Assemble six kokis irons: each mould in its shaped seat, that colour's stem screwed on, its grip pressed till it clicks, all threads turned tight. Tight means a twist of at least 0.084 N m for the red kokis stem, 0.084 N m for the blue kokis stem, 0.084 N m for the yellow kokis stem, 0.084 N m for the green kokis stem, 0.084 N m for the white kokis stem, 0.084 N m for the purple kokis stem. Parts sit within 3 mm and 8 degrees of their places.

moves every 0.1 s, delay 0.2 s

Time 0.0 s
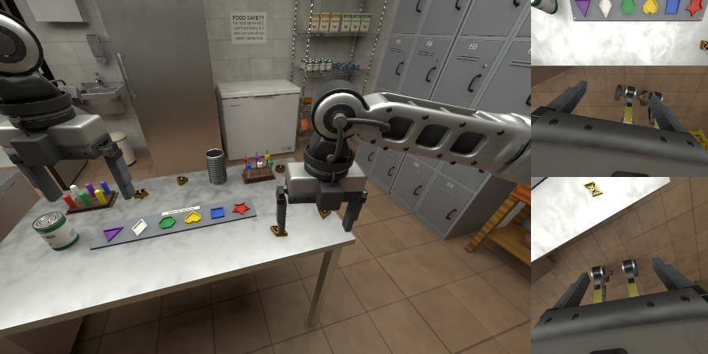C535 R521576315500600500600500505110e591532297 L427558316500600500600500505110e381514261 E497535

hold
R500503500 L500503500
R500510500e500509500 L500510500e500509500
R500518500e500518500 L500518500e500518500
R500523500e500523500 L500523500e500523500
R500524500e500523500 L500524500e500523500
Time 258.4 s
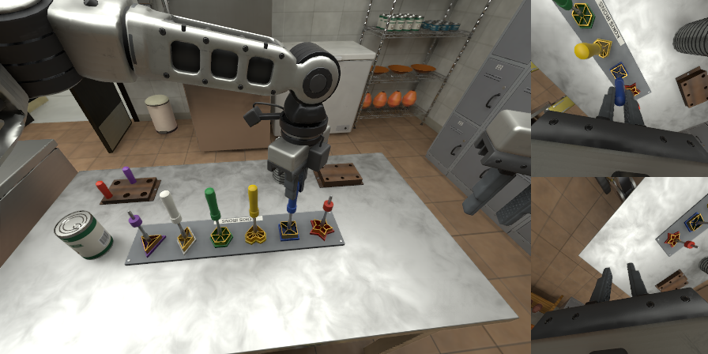C543 R574559293500600500410500543028e627525248 L513577320500600500563500578016e444508304 E503543

hold
L500502501
L500504501
L500504500
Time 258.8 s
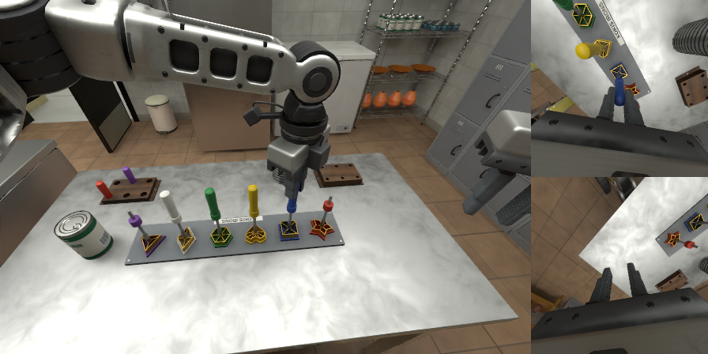C543 R574559293500600500410500543028e627525248 L513576320501600500563499578016e444508304 E503543

L500502500501500500514
hold
hold
hold
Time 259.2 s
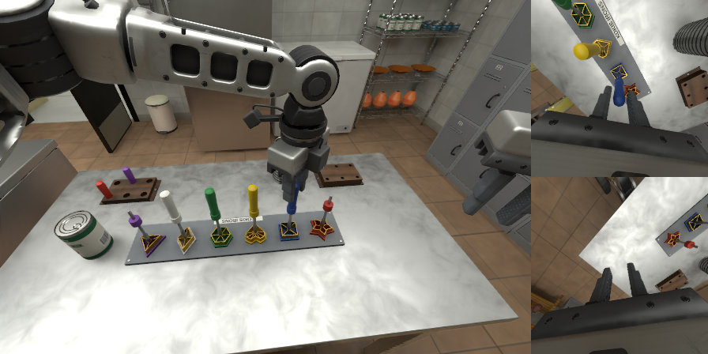C543 R574559293500600500410500543028e627525248 L513577320501600501563499578030e444508304 E503543

L500499500
L500491500
L500480500
L499467500e499482494
L495459502500500501505
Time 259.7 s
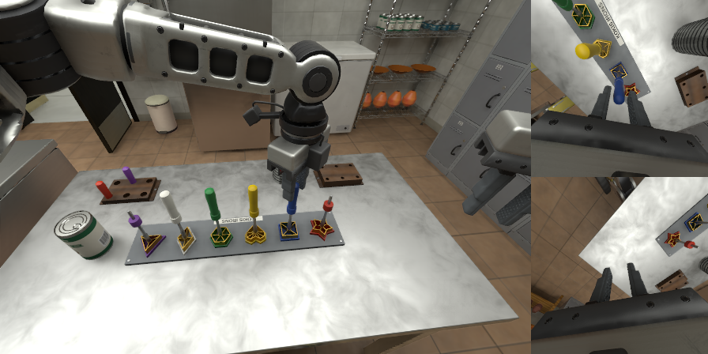C543 R574559293500600500410500543028e627525248 L513575320501600501563499578030e444508304 E503543

L482460507500501500500
L468470512499502500500
L456486516499503500500
L452500517500503501500
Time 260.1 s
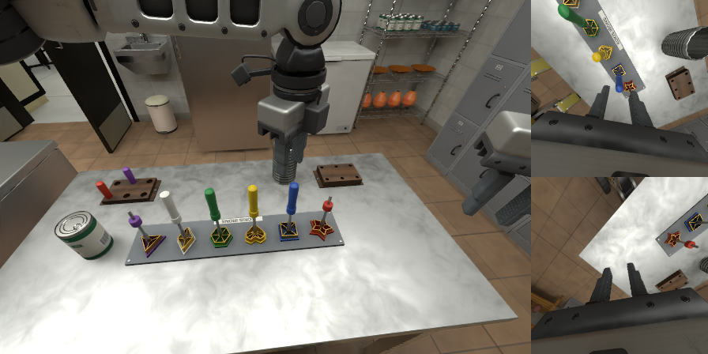C543 R574559293500600500410500543028e626525248 L508559322501600501564499577035e440501301 E503543

L450510518500503500500e461508494
L451514519500504500500e463509492
L451515519500504500500
L451515518500504501500
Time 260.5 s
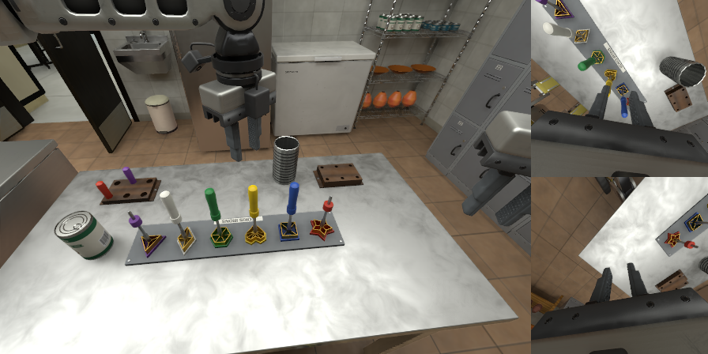C543 R574559293500600500410500543028e627525248 L487559329501600500567499574035e424502298 E503543

L451515518500503501500
L452516518500503500500
L451515519500503500500e475511489
L451515519500504501500e479509489
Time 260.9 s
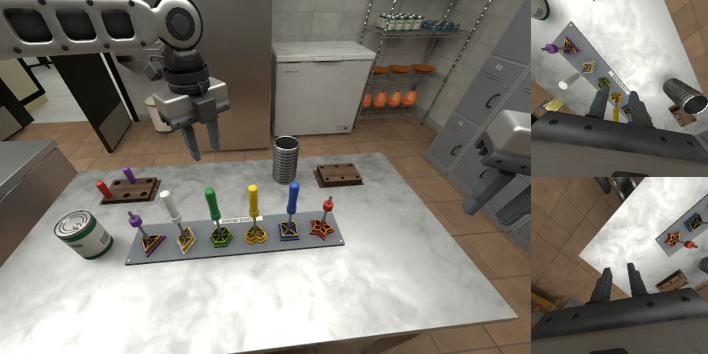C543 R574559293500600500410500543028e627525248 L466566337501600500571499570035e409508295 E503543

L452515518500504501500e481510489
R500501500 L452516518500503500500e483512490
L451515518500503500500e485511491
L451514518501504500500e488510493
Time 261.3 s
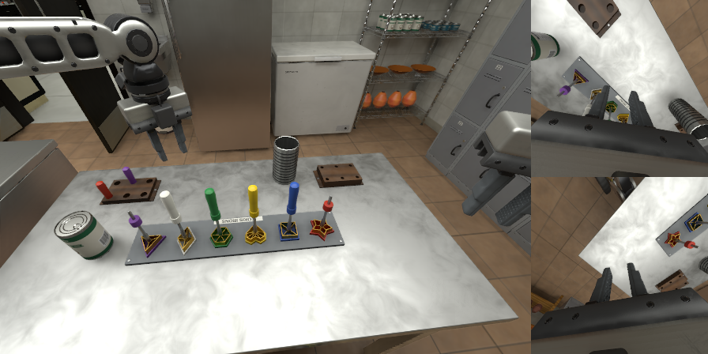C543 R574559293500600500410500543028e627525248 L445572345501600500575500566035e400513290 E503543

L452515519501504500500
L452515519500503501500
L452515518500503501500
L453514517500504500500
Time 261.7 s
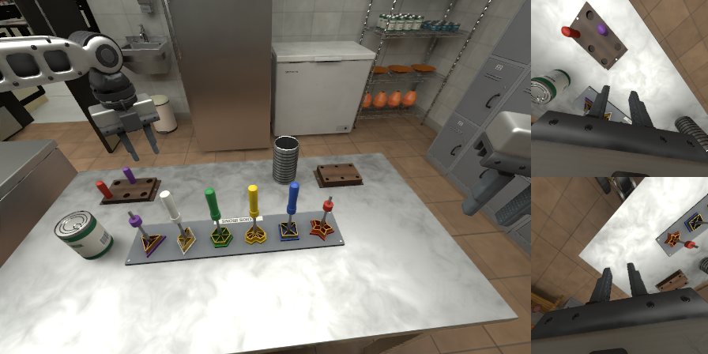C543 R574559293500600500410500543028e627525248 L424579353501600500578499562035e394518287 E503543

L459514515501504500500
L469514513501504501500
L481514508500503501500
L490513504500502500500
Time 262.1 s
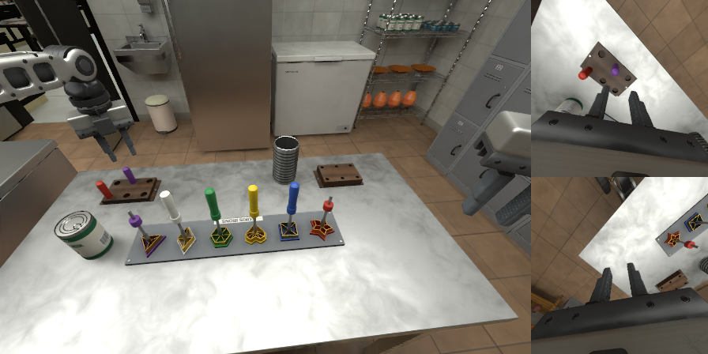C543 R574559293500600500410500543028e627525248 L405585359501600500582499558035e394523288 E503543

hold
L500502501
hold
L500500500
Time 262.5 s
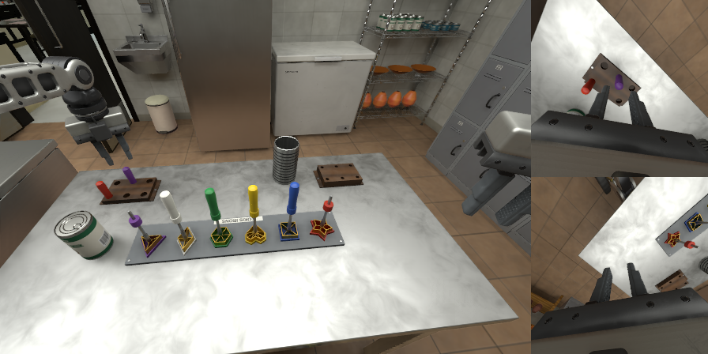C543 R574559293500600500410500543028e627525248 L401589361501600500583499556035e396526289 E503543

L500501500
L500508499e500500500
L500517499500500501500e501503501
L500522500
L500522500
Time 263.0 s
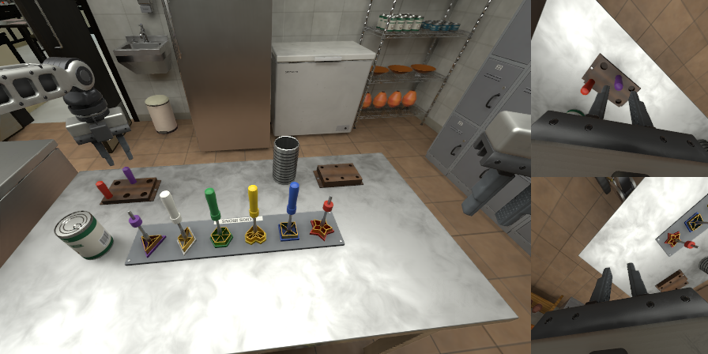C543 R574559294500600500410500543028e627525248 L401591361501600501583499556035e396526289 E503543

L500519500
L500515500
L500511500
L500507500
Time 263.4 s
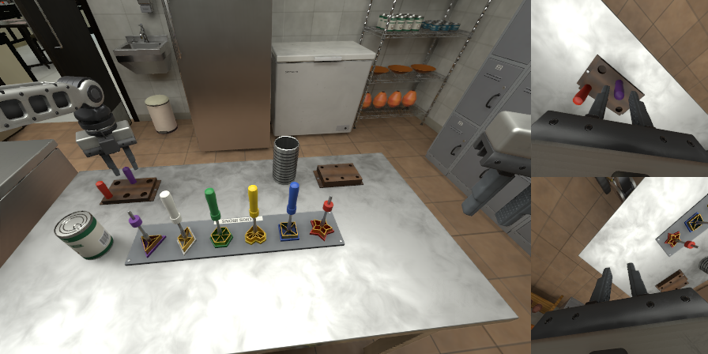C543 R574559293500600500410500543028e627525248 L401600361500600500583500556035e397530290 E503543

L500504500
hold
hold
L500500500500500500465
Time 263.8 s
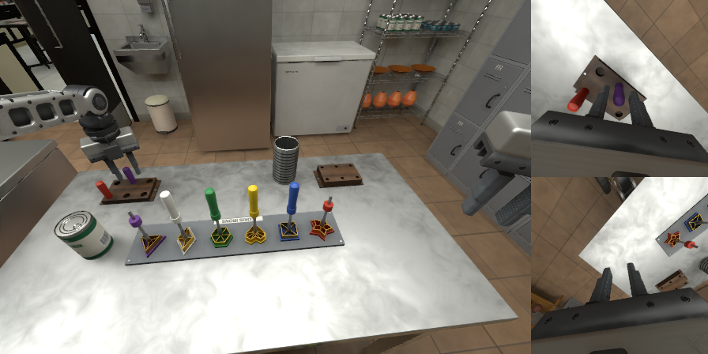C543 R574559293500600500410500543028e627525248 L401603361500600501583500556035e397531290 E503543

hold
hold
hold
hold
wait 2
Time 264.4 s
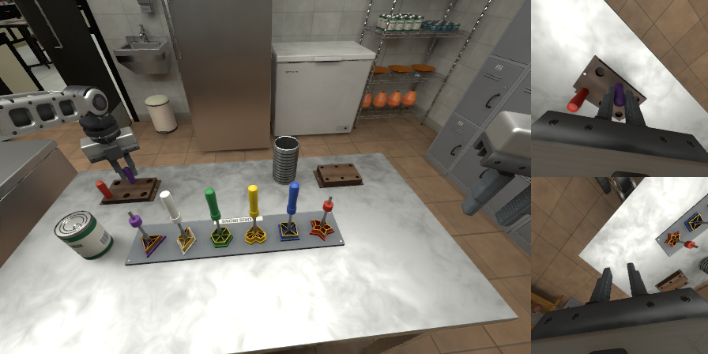C543 R574559293500600500410500543028e627525248 L401603361500600501583500556017e397531290 E503543

hold
L500491500
L500480500
L501467498
L503459495e494478494
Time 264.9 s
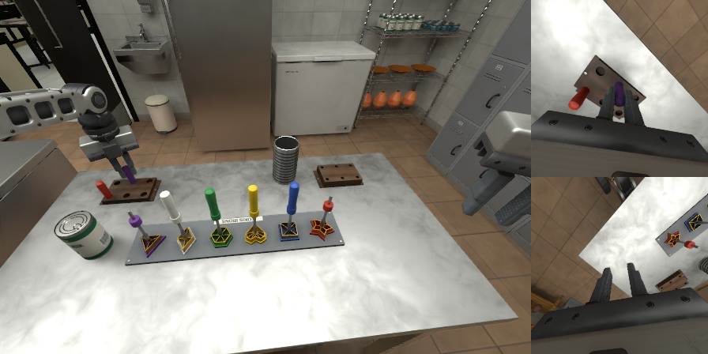C543 R574559293500600500410500543028e627525248 L402601361500600501583500556016e397531290 E503543

L509456486
L515459476
L520466468
L524473463
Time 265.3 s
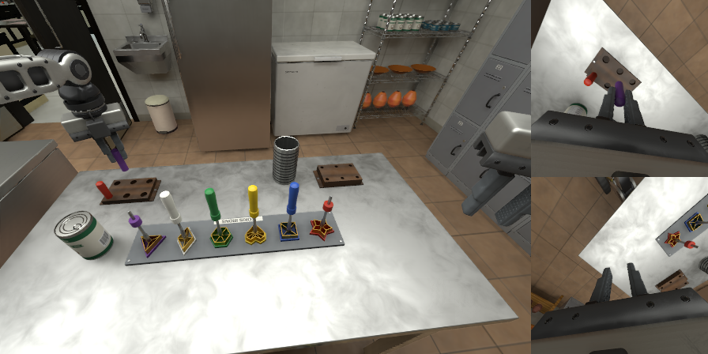C543 R574559293500600500410500543028e627525248 L404584357500600501583500556016e393523287 E503543

L526479460
L527482458
L528484457
L528486457e490494482
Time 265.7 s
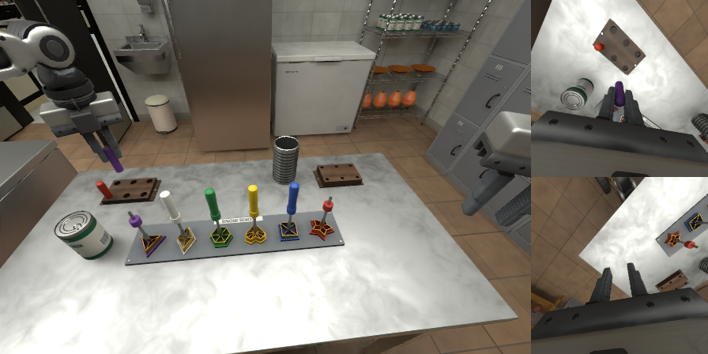C543 R574559293500600500410500543028e627525248 L414572341499600501583500556016e385518276 E503543

L528487458
L527487459
L524489464
L520494470
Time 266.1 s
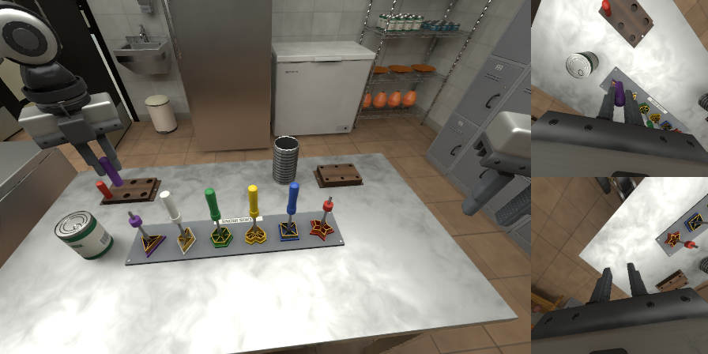C543 R574559293500600500410500543028e627525248 L426566323499600501583500556016e380516268 E503543

L514501480
L507507489
L503506496
hold
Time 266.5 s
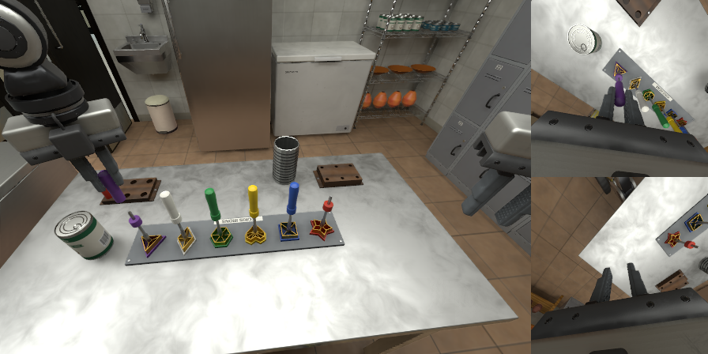C543 R574559293500600500410500543028e627525248 L434565312500600501583500556016e379516265 E503543

hold
L500500500
L500501500
L500508500
L499515501
L499517501
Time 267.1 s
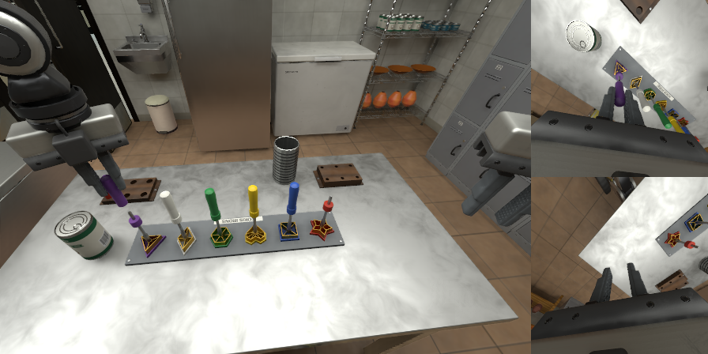C543 R574559293500600500410500543028e627525248 L434566311500600500583500556016e379516265 E503543

L500516500
L500514500
L500513500
L500511500
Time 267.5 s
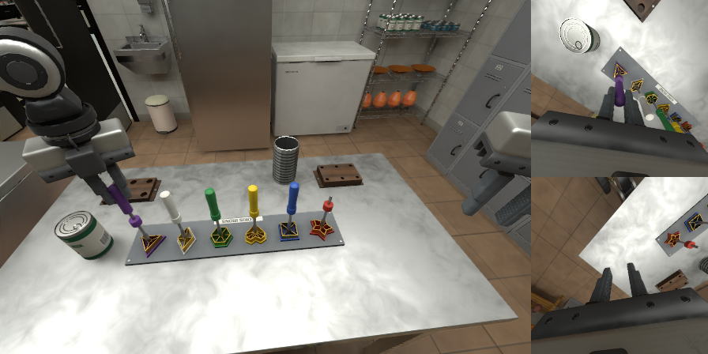C543 R574559293500600500410500543028e627525248 L434572312500600500583500556016e378519265 E503543

L500509500
L500506500
L500503500
L500503500
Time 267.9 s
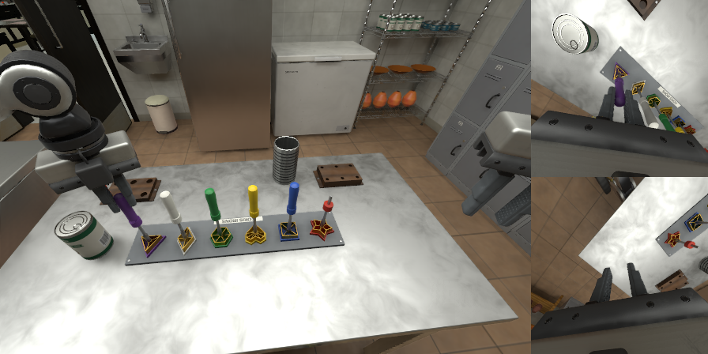C543 R574559293500600500410500543028e627525248 L434577312500600500583500556016e378520266 E503543

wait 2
L500508500
L500512500
L500517500
L499520500
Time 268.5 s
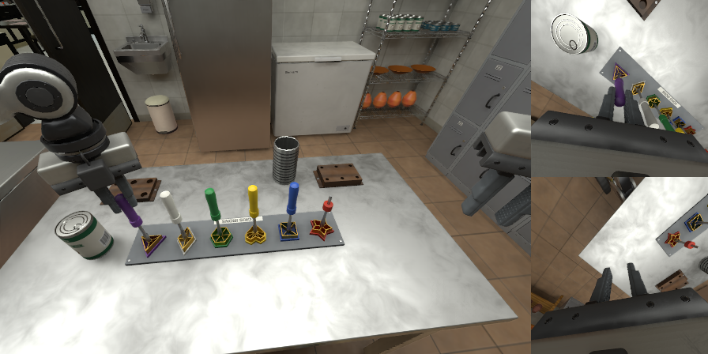C543 R574559294500600500410500543028e626525249 L434578312500600501583500556016e378520266 E503543

L499524500e500504501
L499527500e500504501
hold
L499502502499500500500
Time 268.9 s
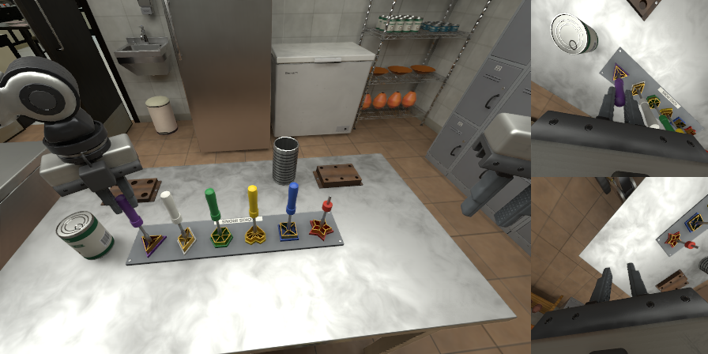C542 R574560294500600501410499543028e626525249 L434578313499600502583500556016e378521267 E503543

hold
L500501502500500500500
hold
L500501500
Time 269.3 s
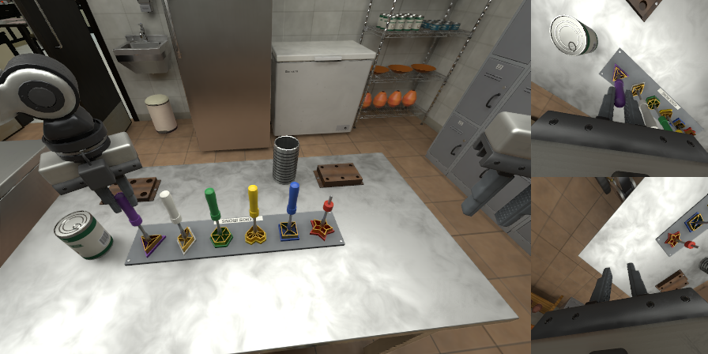C543 R574559293500600500410500543028e627525248 L434578312499600501583500556017e378520266 E503543

L500500499
R500501500 L500499498499501499500
L501498498
hold
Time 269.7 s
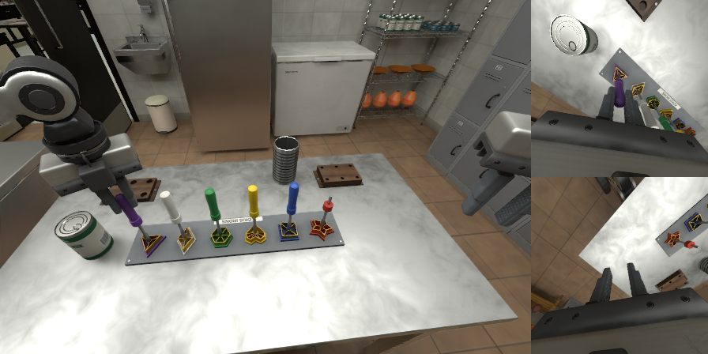C543 R574559293500600500410500543028e627525248 L434578312499600501583500556016e378520266 E503543

L501498499499500499500
hold
hold
L500498500
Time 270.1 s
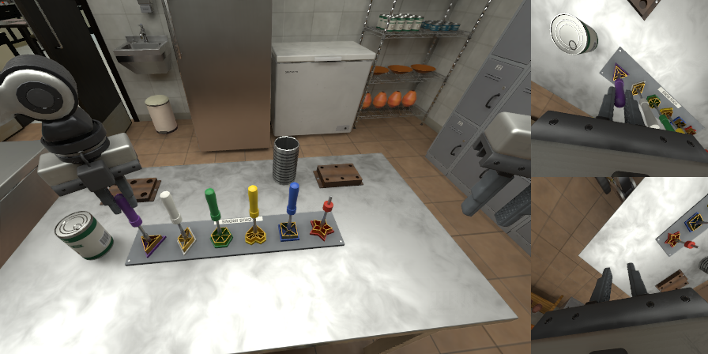C543 R574560293500600500410500543028e627525248 L434578312500600501583500556016e378520266 E503543

hold
L500498499
hold
hold
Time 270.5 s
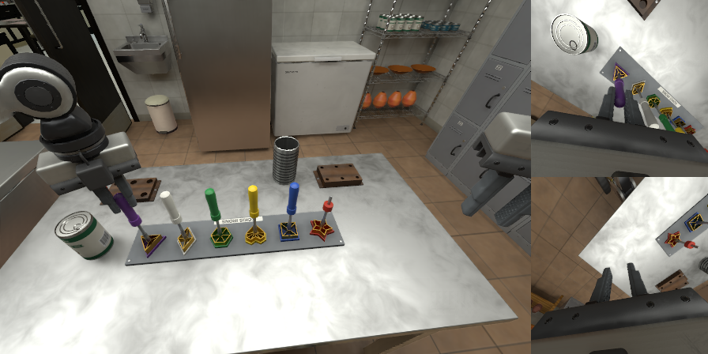C543 R574560293500600500410500543028e627525248 L434578312500600500583500556016e378520265 E503543

hold
L501502500
L501503500
L500503500
L500502500500500500513
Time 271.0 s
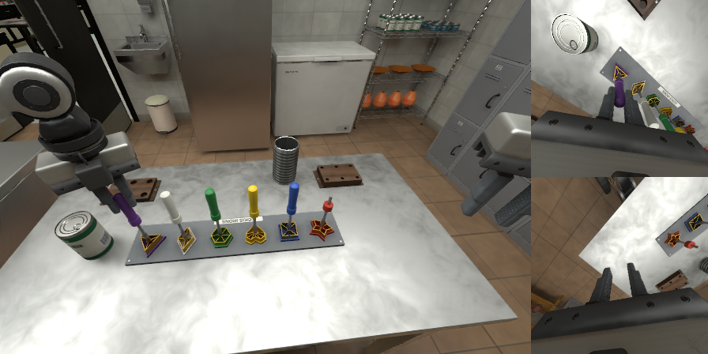C543 R574560293500600500410500543028e627525248 L434578312500600501583499556016e378520265 E503543

hold
hold
hold
L500498500
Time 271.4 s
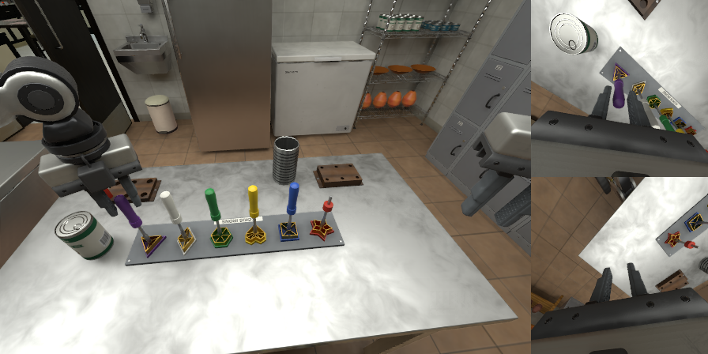C543 R574560293500600500410500543028e627525248 L434578312500600501583500556029e378520266 E503543

L500491500
L500481500
L499468501
L496460503500501500505
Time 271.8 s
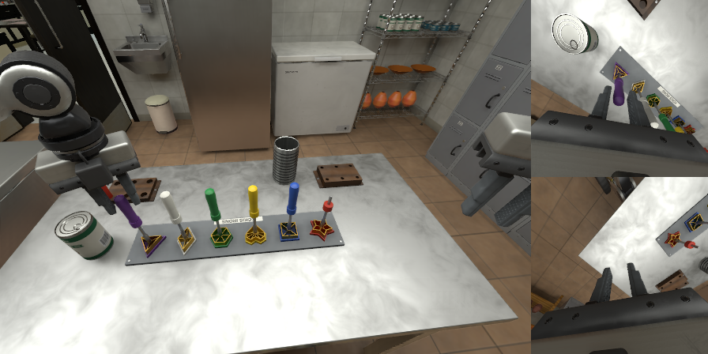C543 R574560293500600500410500543028e627525248 L434576311500600500583500556029e378520266 E503543

L485465512500505500500
L474478522499510500500
L466497528499515500500e499501499
L463513530500519500500e499502499
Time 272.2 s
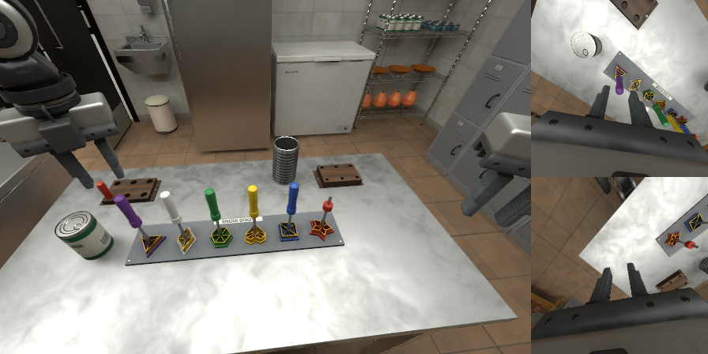C543 R574560293500600500410500543028e627525248 L429561315500600501586499551034e378517265 E503543

L462523531501520500500e499507501
L463526531501521500500e501508505
L464527530500521501500
L465527530501520501500
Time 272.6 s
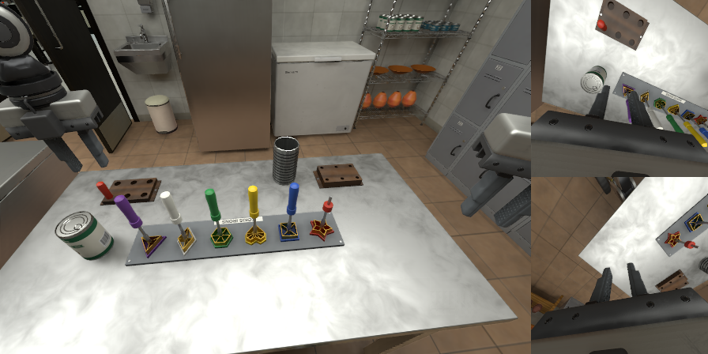C543 R574560293500600500410500543028e627525248 L414567328501600500596499527034e378518265 E503543

L465528529501520501500
L466528527501521501500
L473528523500521500500
L481527517501520500500
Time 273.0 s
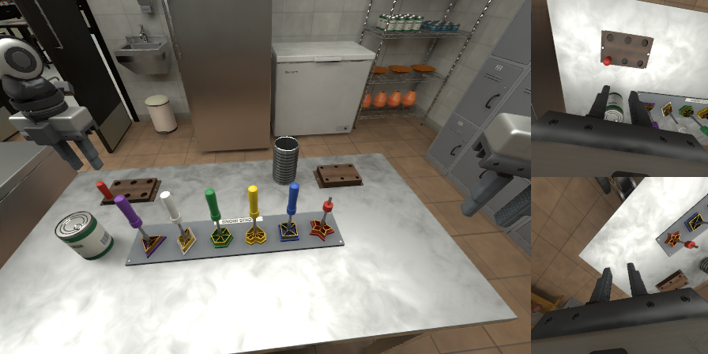C543 R574560293500600500410500543028e627525248 L399578340501600500600499497034e380521270 E503543

L489523510501517501500
L495516504501513501500
L499509502500507500500
L500503501500503500500
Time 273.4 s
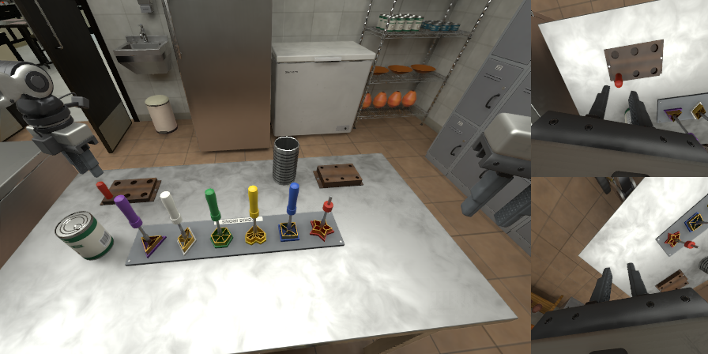C543 R574560293500600500410500543028e627525248 L392588346501600500595499470034e383525275 E503543

hold
hold
L500508499
L500517499
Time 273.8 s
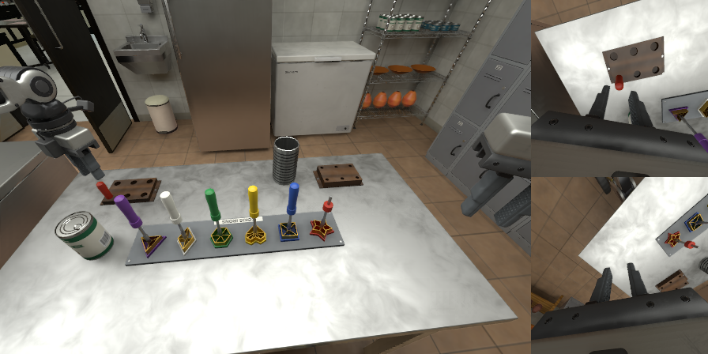C543 R574560293500600500410500543028e627525248 L391590346501600500594499465034e383526275 E503543

L500522499e501504501
L500522500e502503503
L500518500
L500515500
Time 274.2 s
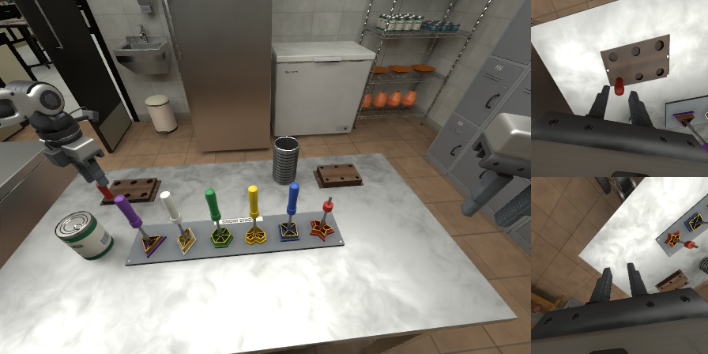C543 R574560293500600500410500543028e627525248 L391597346500600500594499466034e383527276 E503543

L500511500
L500507500
L500503500
hold
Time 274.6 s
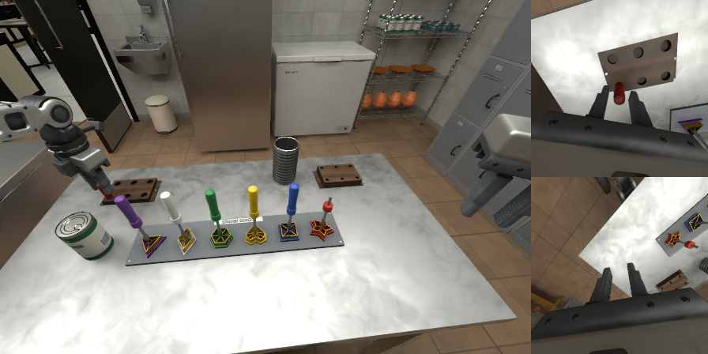C543 R574560293500600500410500543028e627525248 L391603346500600500594499466034e384529277 E503543

hold
L500500500500500501465
hold
hold
hold
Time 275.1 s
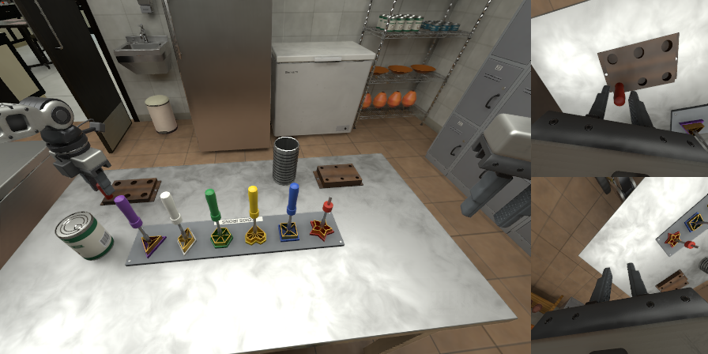C543 R574560293500600500410500543028e627525248 L391604346500600500594500466022e384530277 E503543

hold
hold
L500491500
L500479500
L503465499
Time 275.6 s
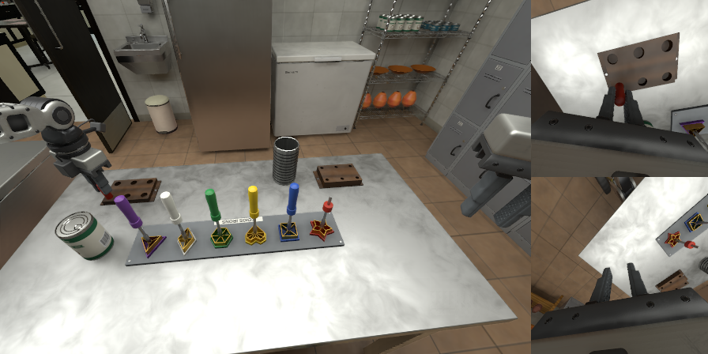C543 R574560293500600500410500543028e627525248 L391603346500600500594500466016e384530277 E503543

L508457498
L520456496
L533461495e501485498
L543470493e504486503
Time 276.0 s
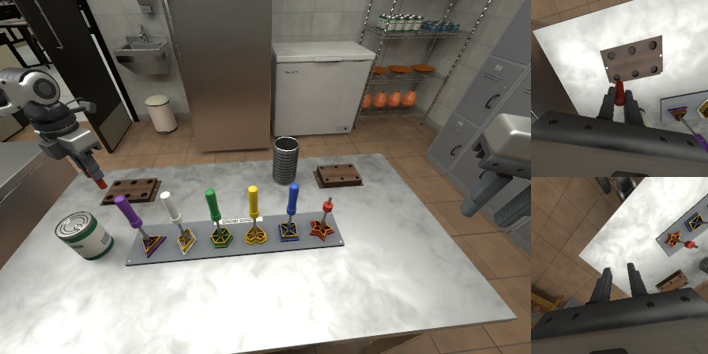C543 R574560293500600500410500543028e627525248 L394588346500600500594500466016e383526275 E503543

L549478491e506489506
L552485490500500499500e508491509
L553488491e510492511
L554489491e513491514
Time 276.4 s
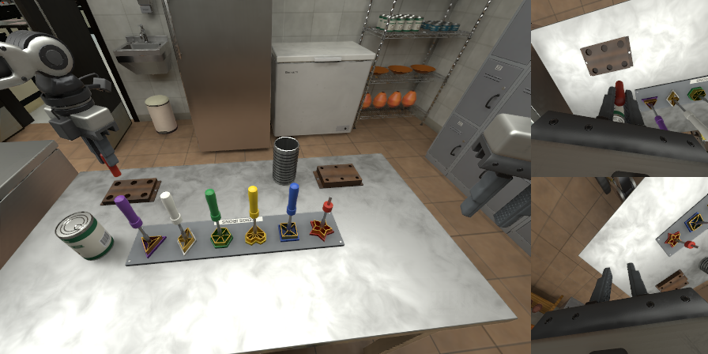C543 R574560293500600500410500543028e627525248 L413576342499600500594501466016e384520276 E503543

L554490490e516490516
L554490490
L554490491
L553490491
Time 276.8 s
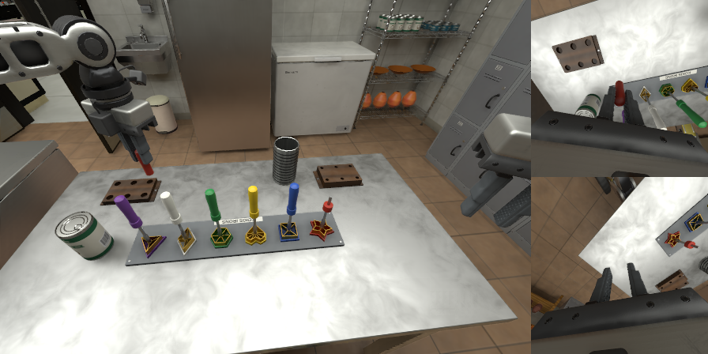C543 R574560293500600500410500543028e627525248 L436571338500600500594500466016e389516281 E503543

L553490490e528489520
L553489490e531487519
L553489491e534487518
L553490491
